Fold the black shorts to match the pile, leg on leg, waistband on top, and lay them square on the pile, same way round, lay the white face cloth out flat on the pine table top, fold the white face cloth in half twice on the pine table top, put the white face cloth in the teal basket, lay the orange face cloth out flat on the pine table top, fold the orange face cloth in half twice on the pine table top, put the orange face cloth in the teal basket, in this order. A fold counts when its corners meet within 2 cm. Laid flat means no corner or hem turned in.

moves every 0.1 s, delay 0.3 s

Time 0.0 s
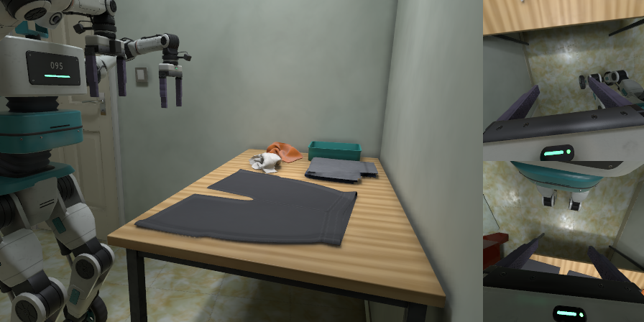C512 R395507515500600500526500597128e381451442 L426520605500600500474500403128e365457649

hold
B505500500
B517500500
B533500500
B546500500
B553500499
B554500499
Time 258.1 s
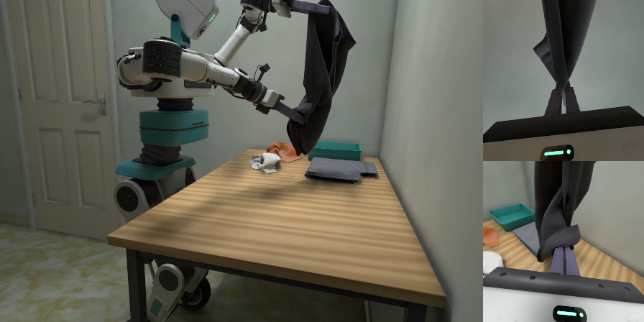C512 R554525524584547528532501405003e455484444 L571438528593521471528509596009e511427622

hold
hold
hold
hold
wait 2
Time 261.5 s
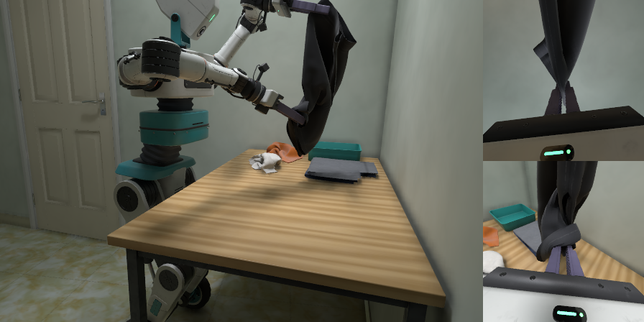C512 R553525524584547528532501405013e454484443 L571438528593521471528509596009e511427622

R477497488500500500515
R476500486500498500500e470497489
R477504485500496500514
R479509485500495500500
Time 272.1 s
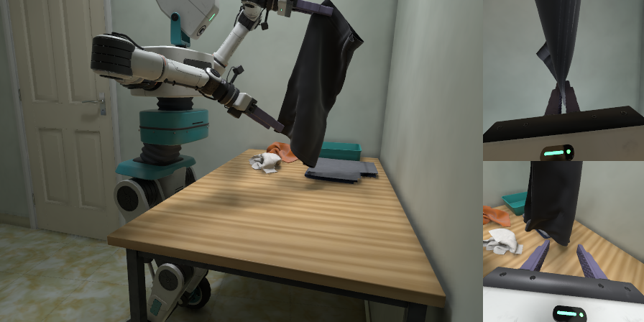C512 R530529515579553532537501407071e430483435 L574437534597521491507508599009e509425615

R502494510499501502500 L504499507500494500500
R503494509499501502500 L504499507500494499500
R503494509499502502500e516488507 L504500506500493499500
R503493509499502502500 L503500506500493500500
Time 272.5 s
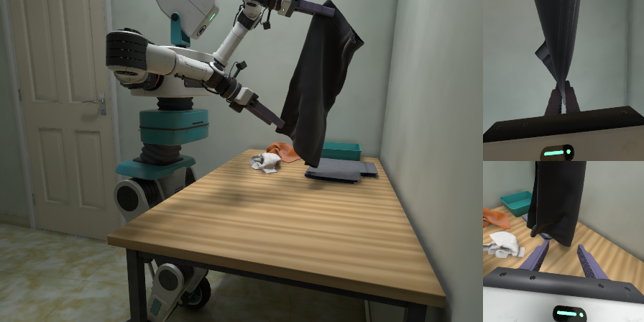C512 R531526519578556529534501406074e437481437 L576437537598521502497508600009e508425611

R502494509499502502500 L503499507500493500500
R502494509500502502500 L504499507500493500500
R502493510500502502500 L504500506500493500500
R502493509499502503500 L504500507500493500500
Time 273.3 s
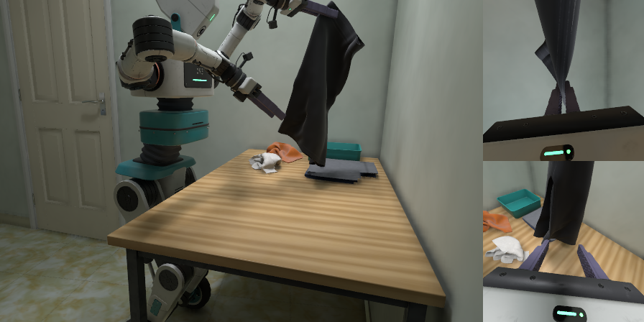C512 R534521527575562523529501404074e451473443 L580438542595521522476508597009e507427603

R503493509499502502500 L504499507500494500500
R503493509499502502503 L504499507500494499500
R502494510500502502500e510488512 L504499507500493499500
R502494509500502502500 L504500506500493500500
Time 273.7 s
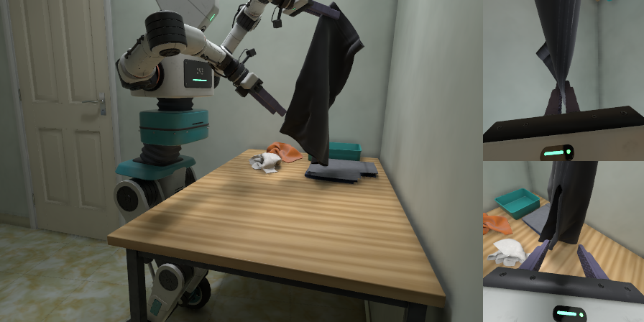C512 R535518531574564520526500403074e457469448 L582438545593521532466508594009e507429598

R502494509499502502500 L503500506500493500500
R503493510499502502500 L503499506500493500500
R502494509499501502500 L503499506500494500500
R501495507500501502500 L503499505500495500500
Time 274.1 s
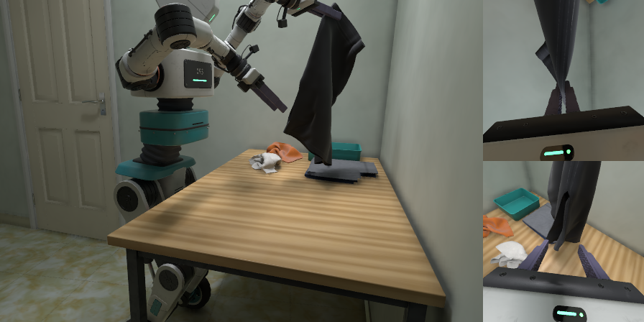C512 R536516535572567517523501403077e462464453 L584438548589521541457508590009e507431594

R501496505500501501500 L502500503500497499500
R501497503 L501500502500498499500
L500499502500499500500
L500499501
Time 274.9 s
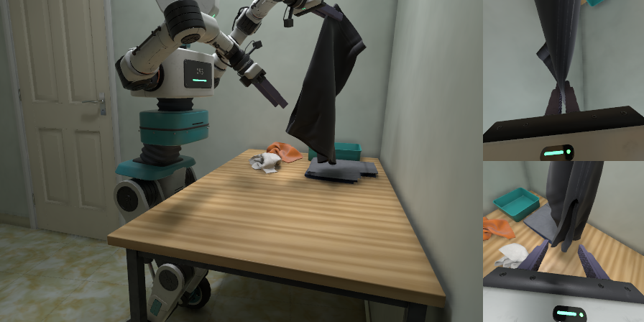C512 R537513539571569515520500402077e466460458 L586438551584521550448509585008e508434589

hold
hold
hold
hold
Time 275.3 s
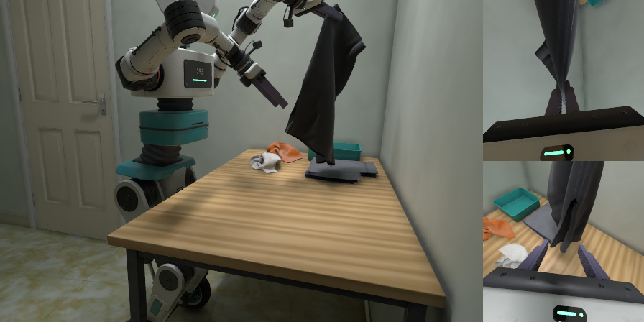C512 R537513540571569515521500402077e466460458 L586438551584521549448509585008e508434589

hold
hold
hold
hold
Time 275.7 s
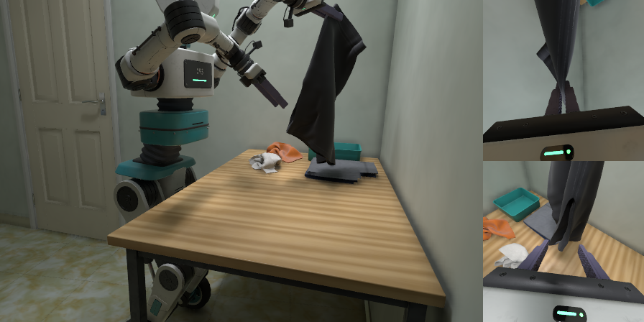C512 R537513540571569515521500402077e466460458 L586438551584521549448509585008e508434589

hold
hold
hold
hold
hold
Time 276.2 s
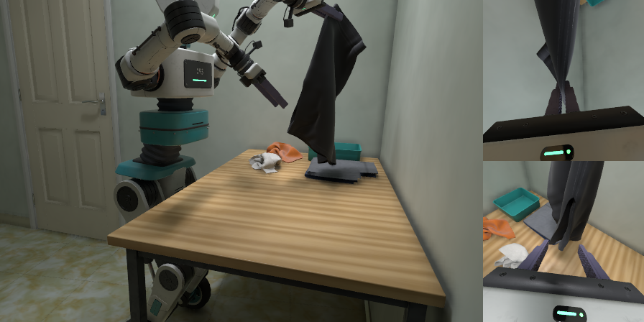C512 R537513539571569515521500402077e466460458 L586438551584521549448509585008e508434589

hold
hold
hold
hold
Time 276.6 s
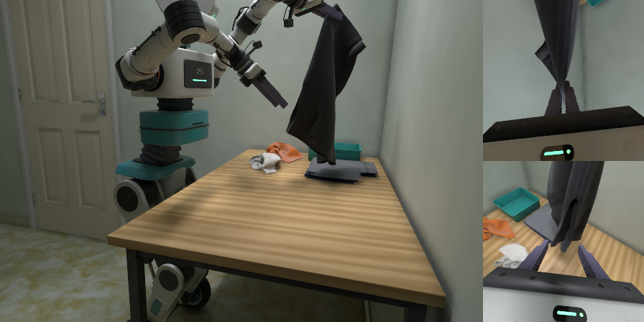C512 R537513539571569515521500402077e466460458 L586438551584521549448509585008e508434589

hold
hold
hold
hold
hold
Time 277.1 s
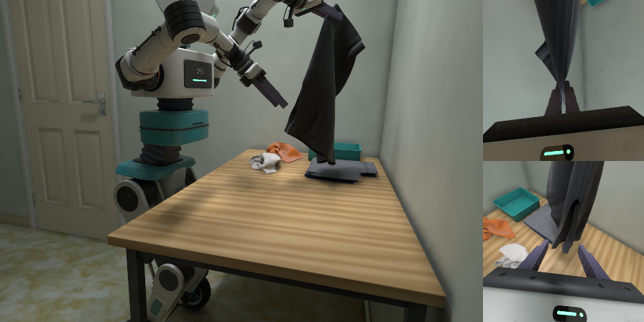C512 R537513539571569515521500402077e466460458 L586438551584521549448509585008e508434589

hold
hold
hold
hold
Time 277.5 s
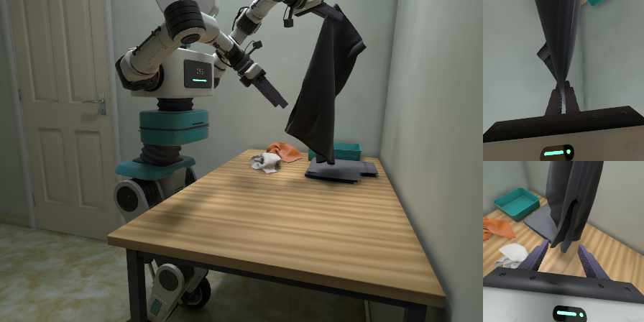C512 R537513539571569515521500402077e466460458 L586438551584521549448509585008e508434589

hold
hold
hold
hold
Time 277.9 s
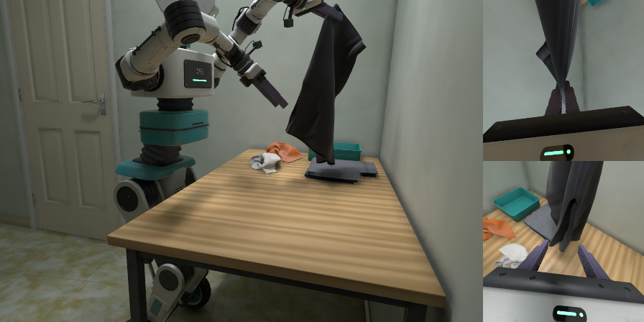C512 R537513539571569515521500402077e466460458 L586438551584521549448509585008e508434589

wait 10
R500501502500502500503
R501503504500504500505
R502505506500506500500
R503507507500508500509
R504509508500510500500
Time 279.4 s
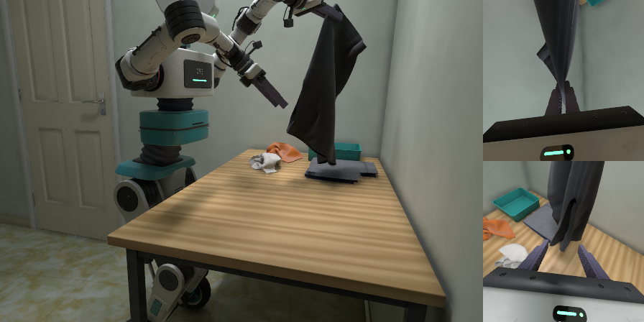C512 R537513540571569514519500402077e467460459 L586438551584521549448509585008e508434589

R505510508500512500505
R506511507500512500500
R506513506499511500500
R508515504500508500500e512501521
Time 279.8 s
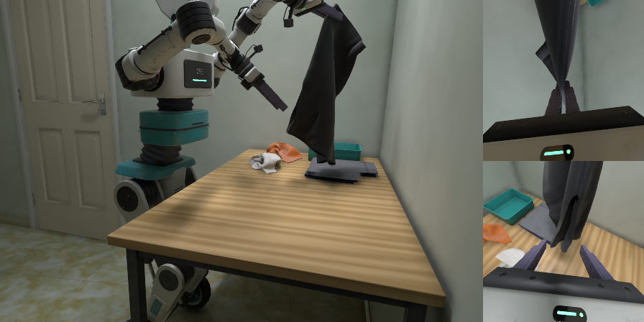C512 R539516543572569506508500400087e473459466 L586438551584521549448509585008e508434589

R511517503500504500500e509505512
R514516501
R515516499
R516515498
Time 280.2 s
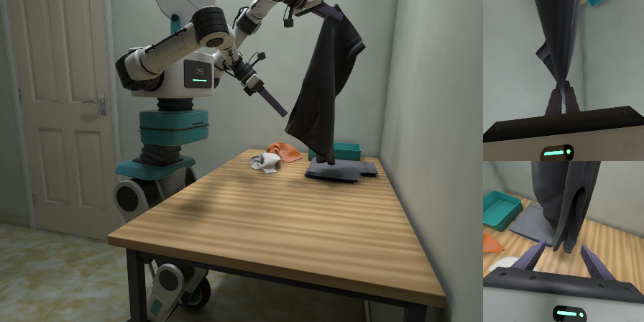C512 R542522545572570494492500400092e480460477 L586438551584521550448509585008e508434589

R517515499
R516513498
R513511497
R509507498
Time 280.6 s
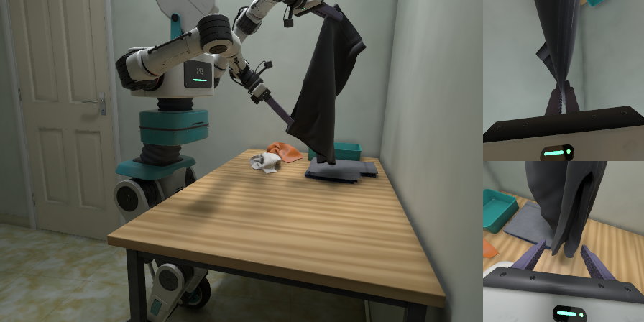C512 R548529545571570493491500400092e483464479 L586438551584521549448509585008e508434589

R506505499
hold
hold
R500500500500500500471
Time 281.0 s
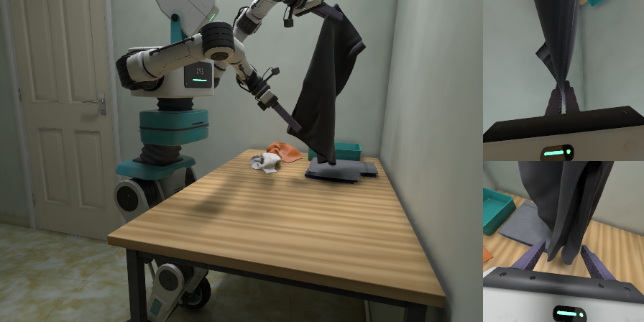C512 R554534544571570493491500400092e485468479 L586438551584521549448509585008e508434589

hold
hold
hold
hold
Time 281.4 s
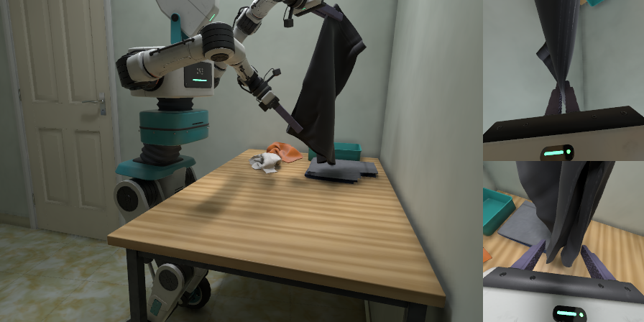C512 R555534544572570493491500400092e485469479 L586438551584521549448509585008e508434589

hold
R499500500500500500478
hold
hold
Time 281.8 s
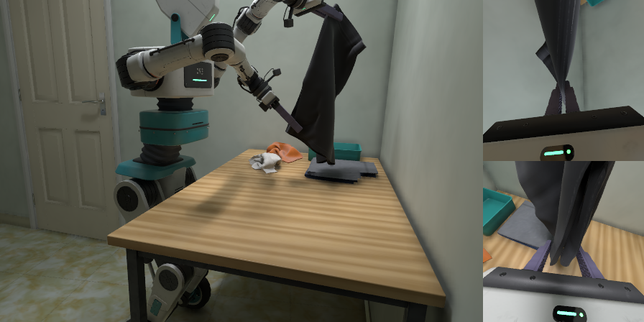C512 R555534544571570493491500400063e485469479 L586438551584521549448509585008e508434589

hold
R500499500500500500490
R500499500500500500490
R500500500500500500490
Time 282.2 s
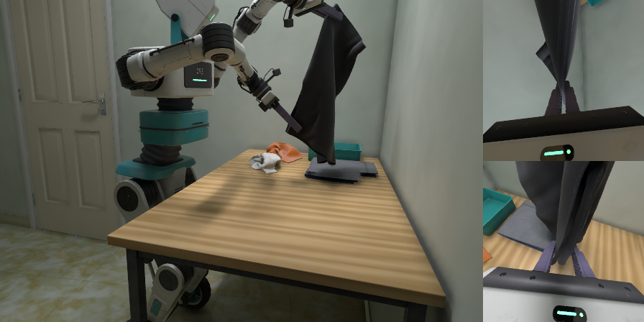C512 R555535544571570493491500400041e485469479 L586438551584521549448509585008e508434589

R500500500500500500490
R500500500500500500497
hold
hold
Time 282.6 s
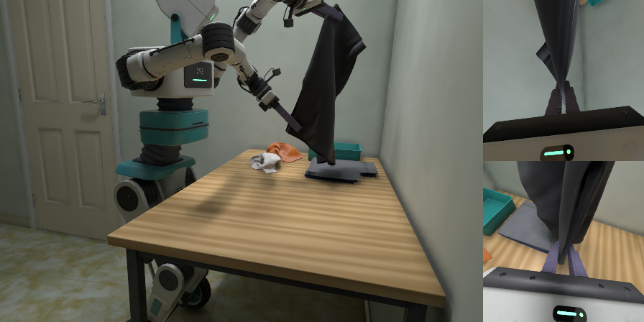C512 R555534544571570493491500400021e485469479 L586438551584521549448509585008e508434589

hold
R500500500500500500491
R500500500500500500491
R500500500500500500495
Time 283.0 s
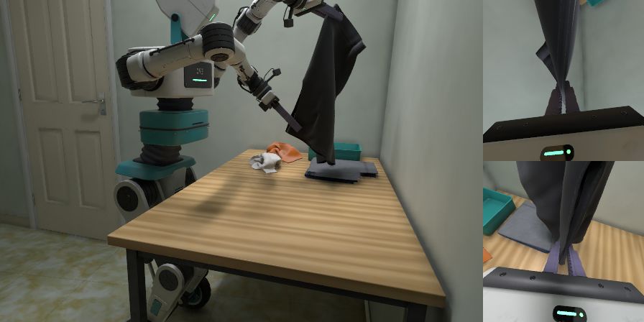C512 R555534544571570493491500400018e485469479 L586438551584521549448509585008e508434589

hold
hold
hold
hold
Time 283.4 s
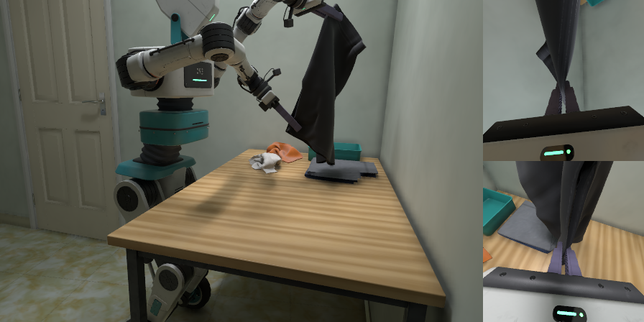C512 R555534544571570493491500400008e485469479 L586438551584521549448509585008e508434589

hold
hold
hold
hold
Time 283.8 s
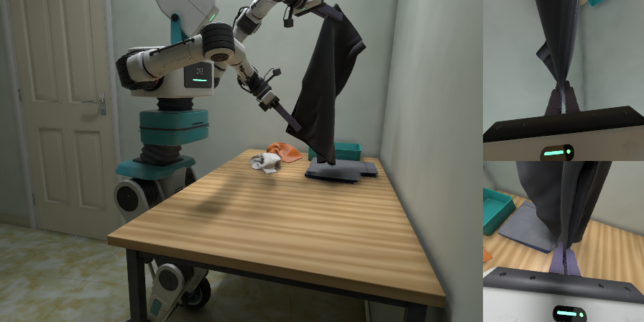C512 R555534544571570493491500400005e485469479 L586438551584521549448509585008e508434589

hold
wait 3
R496498497500500501500 L500500497499501501500
R491496493500500503500 L500501494499502501500e496499499
R485494489500499505500 L499503491498504502500
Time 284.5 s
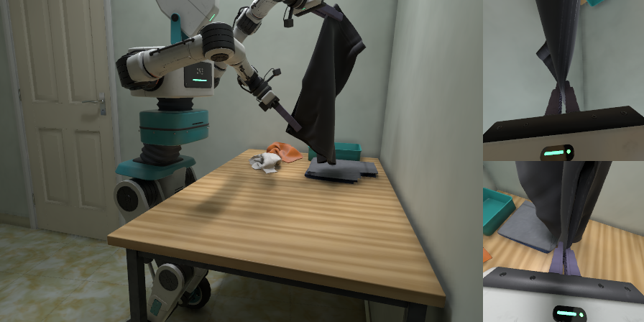C512 R555534544571570493491500400005e485469479 L586438551584521549448509585008e508434589

R481492485500499507500e487489482 L499505488497506503500
R477490481501498509500e482486478 L499508485496507503500
R473490479501498510500e480489476 L500511482496508504500
R471489477500498511500 L500513480496509504500
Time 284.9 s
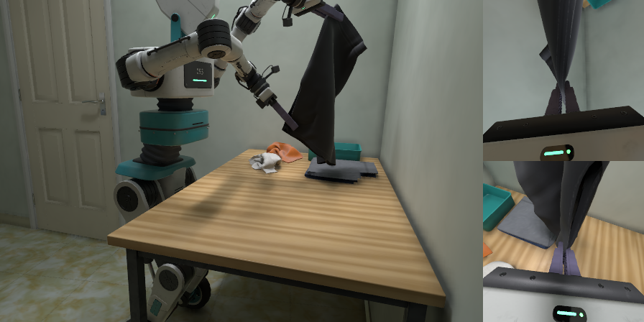C512 R550532540568573494492500400005e482467476 L586439548586524545452509587008e507433589

R471489476500498511500 L500514480496509504500
R471490477500498511500 L499515480496509504500
R471491477500498511500 L499516479496509504500
R471491476500498511500 L499517479496508504500
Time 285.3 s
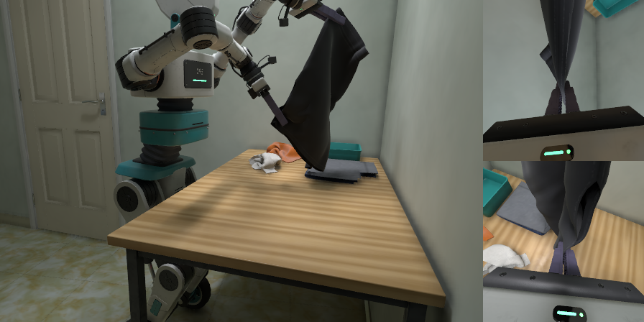C512 R538528531556583497495500400005e474462465 L585444540589531533462512592008e508433590

R471491475500498511500 L499518479495508504500
R471491474499499511500 L499519478493508504500
R471491475498500511500 L499520477492507505500
R470492475498500511500e480495489 L499523477491506505500e506506499
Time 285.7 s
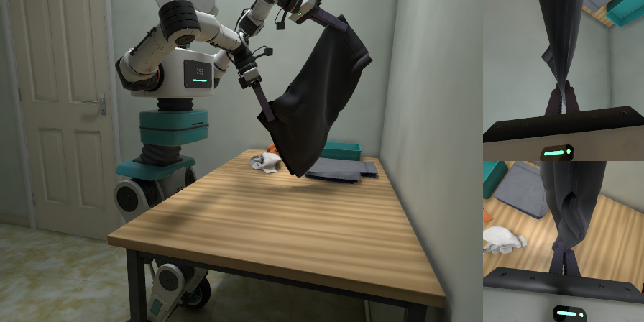C512 R525524521543590499498500400005e464461456 L585451531590538519473516595008e510435591

R470492474498500511500 L499525476491506505500
R471492474498500511500 L499527477491506505500
R472492474497500511500 L500528476491506505500
R472492474497500511500 L500530476491506504500
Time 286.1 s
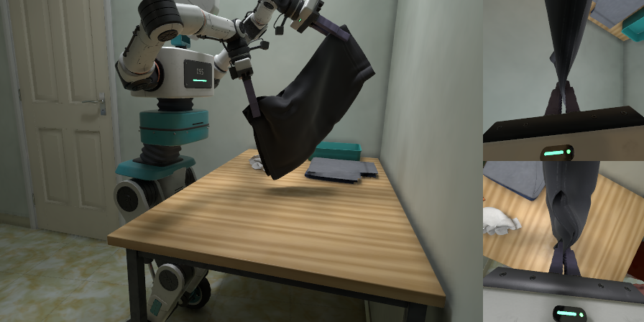C512 R512520510528596498499498400005e454460449 L585461521589546505481526595008e513438591

R472493474497500511500 L498530475490506504500
R473494475497500511500 L497530475490506505500
R474495477497500511500 L497530475491506505500e508512498
R476497479497501511500 L496530475491506505500
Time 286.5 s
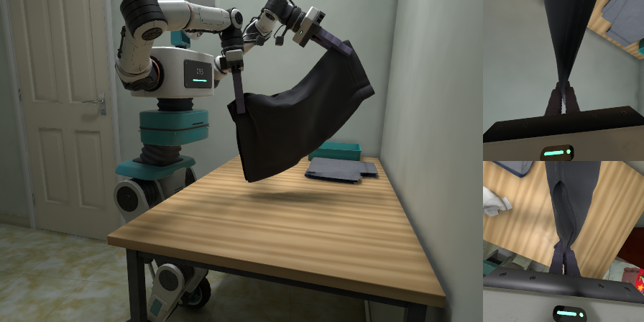C512 R500517499512599495500495400005e446460445 L584474510585552491487537592008e518443591

R477499479497501510500e490499497 L495529475491506505500
R479500481497501509500e488495498 L494529474491507505500
R480501482496501508500e488492500 L493529474491508505500
R482502483496501508500e490491501 L493528474491508505500
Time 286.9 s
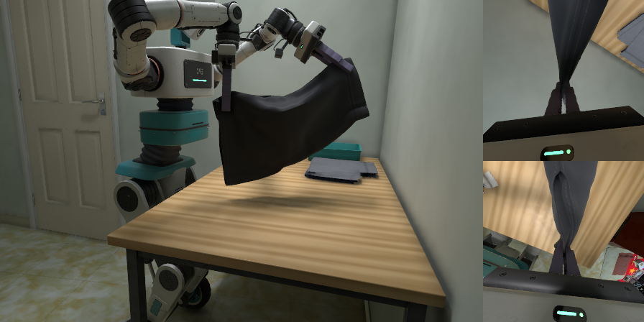C512 R489515489496600492501492400005e440461442 L582487499579556476491549587008e522449590

R483502485496501507500e491492501 L494527474491507505500
R486503487496501506500e494494501 L495524476492507504500
R489504490497500505500e496495501 L495520480493506503500
R492503493498500504500e498495502 L497515486495504502500
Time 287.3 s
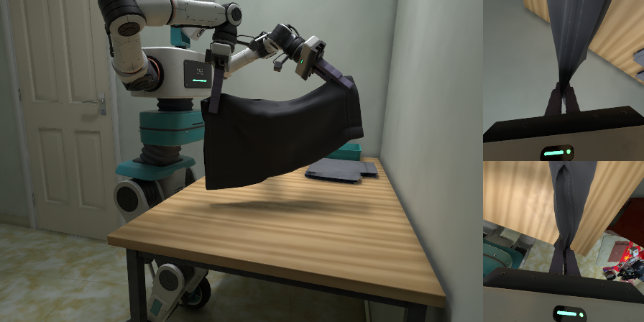C512 R480516481484598487500487401005e435459442 L579500488571558460496560580009e526457590

R495502496498500503500e499495502 L497510490497503502500
L498505495
R499499500
hold
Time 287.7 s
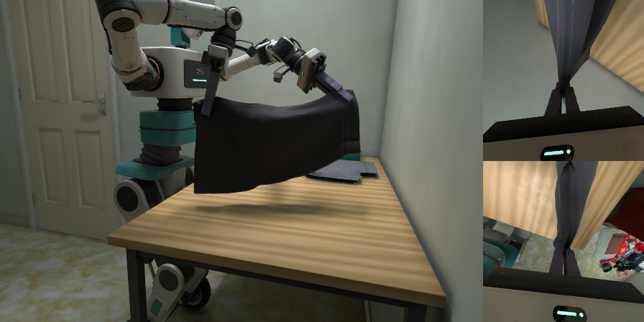C512 R476518477477596484501483401005e432456442 L578508480565557450499566575009e528463588

hold
R500500500
hold
hold
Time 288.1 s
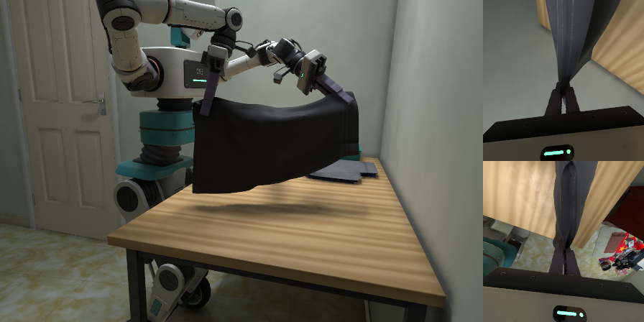C512 R475518477476596483501483402005e432456442 L577509479564557449499567574009e528464588

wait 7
R500500500
R500503502 L501503501
R500506505500501500500 L502508502500501500500
R501510508499501500500 L504514504
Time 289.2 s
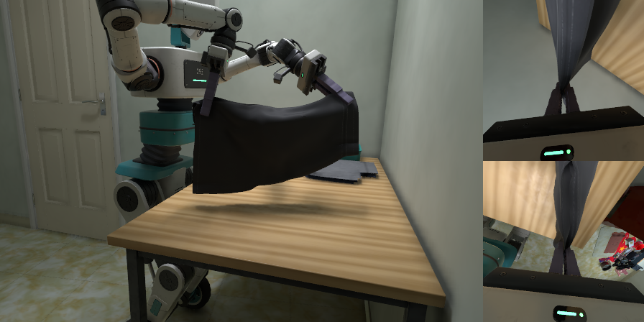C512 R475518477476596483501483402005e432456442 L577509479564557449499567575009e528464588

R502514511499501500500 L505518507499501500500
R502519515499501500500 L506521509499502501500
R502521518499501500500 L506524510500503501500
R503521518498502500500 L507525510500503501500
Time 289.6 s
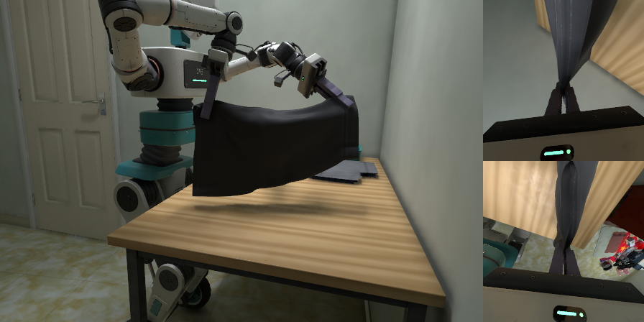C512 R475520479476595483500482402005e434456443 L578512480564558449500567575009e529466589

R504521519 L507525511500502501500e507510511
R504521519498502499500 L506523512499502501500e506507512
R505520519497502499500 L506522513499503500500e507510514
R505519520497502500500 L506521514
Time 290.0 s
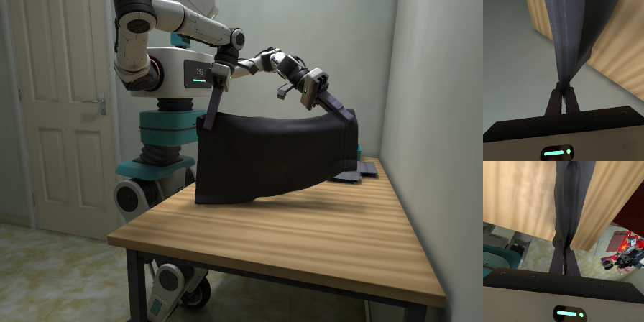C512 R477529486475595481498480402005e442457445 L581522484561558446502567574009e533471594

R506519520497502500500 L507519514499502500500
R506519520497502500500e527500518 L506519515498502500500
R506519520497503500500e527501521 L507518516498502500500
R507518520497503499500 L506519515499502500500
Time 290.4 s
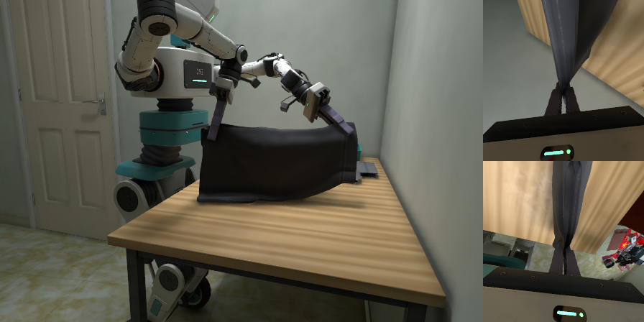C512 R479538495474594478496476403005e454457450 L583532489559558444504568574009e536475600

R507518520497502499500 L506519515499502500500
R506518520496502500500 L506519515499503500500
R506519521496502500500 L507518516
R506518521496502500500 L507519516499502500500
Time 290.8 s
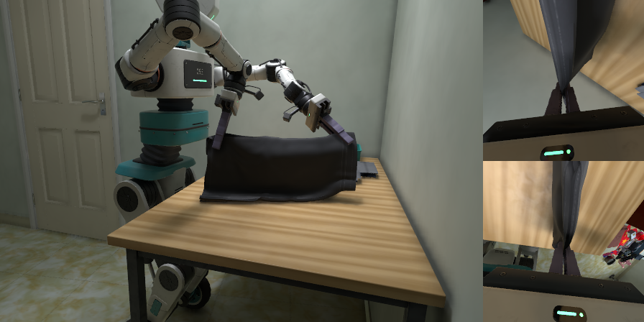C512 R482547503473593474492471405005e466458459 L586541496557557441506569572009e539480607

R506518520496502500500 L506519515498502500500
R507518520496502500500 L506519516498502500500
R507517521495502500500 L507519516499502500500
R506517520495503500500 L507520516499503500500
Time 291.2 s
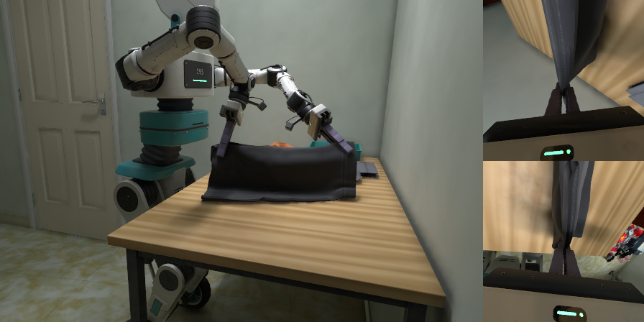C512 R485555512472591469489465407005e477462470 L589549503554556438508570571009e540486615

R506518520496503500500 L506521516
R506519520496502500500 L506522516499502500500
R506519520495502500500 L507521515498502500500
R507518519495502500500 L507522515498502500500
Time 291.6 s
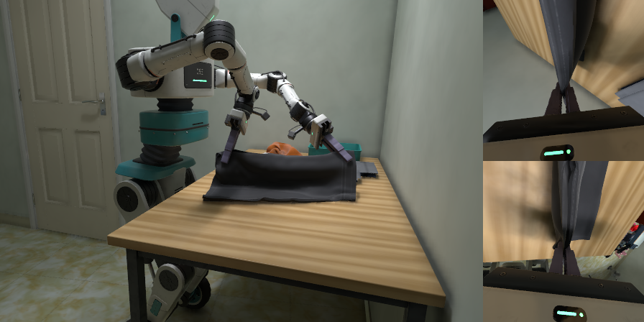C512 R488563521469588463486458410005e486468483 L592558510552555435511572569009e541492621

R506518518495502501500 L506523514498502500500
R505517516496502501500 L505521512499502500500
R505514514496501500500e504519521 L505518511499502500500
R504510510497501499500e502517511 L504513507
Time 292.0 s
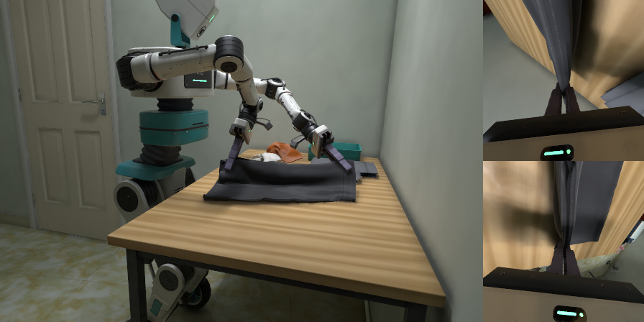C512 R491571530467585458484451414005e492476496 L594568517550554432512573567009e540499627

R502507506e501513505 L502509504
R501503503e501508503 L501504502
R500501501499500500500e500503501 L500502501500500500500
R500500500e500501501
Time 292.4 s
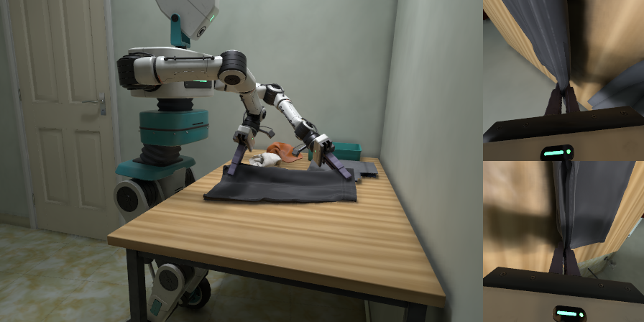C512 R493577536465582454482446418005e494484506 L596576521547553430514574565009e538505630

hold
hold
hold
hold
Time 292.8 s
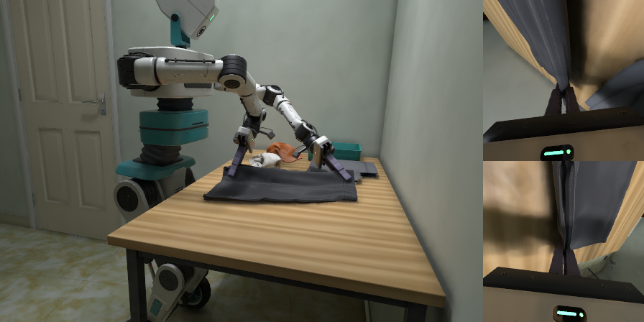C512 R493578536465581453482445418005e494487506 L596577522547553430514574565009e538506630

R500499498500500500514 L500498499500500500510
R500498496500500500532 L500497497500500500527
R499496493 L499495494
R498494493 L499493494
R500494500501500500500 L497493500
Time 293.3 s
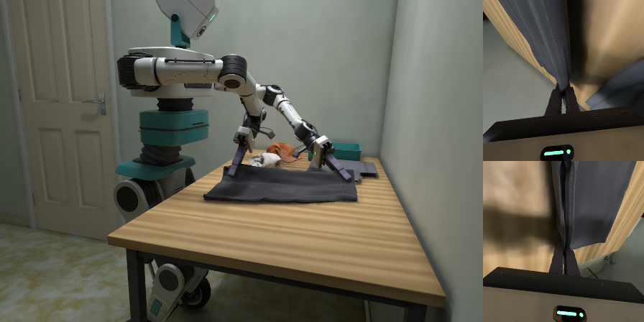C512 R493578536465581454482446418005e494486506 L596576521547553430514574565009e538506630

R504494509503500500500 L496494508
R508490520506500499500 L494493518
R510486525508500498505 L492488525500500500505
R509479522510500497500 L487482528502501500500
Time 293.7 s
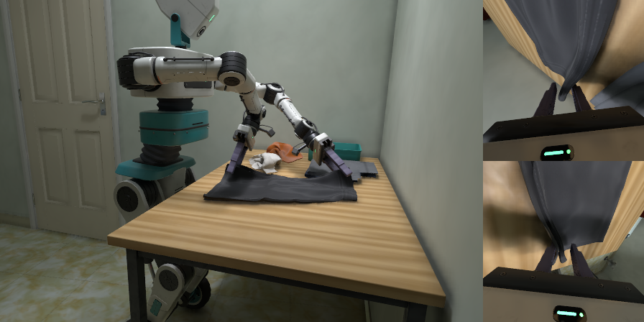C512 R493575535465582455482447417037e494484503 L596574521547553430514574566036e539504630

R507473515513500496511 L484476528504503501507
R506468507515499494500e498488483 L482471524508505503500e499445516
R504467501515498493517e489475462 L481468520511505505506e497435503
R502469497514497493500 L480470515513503506500e495439497
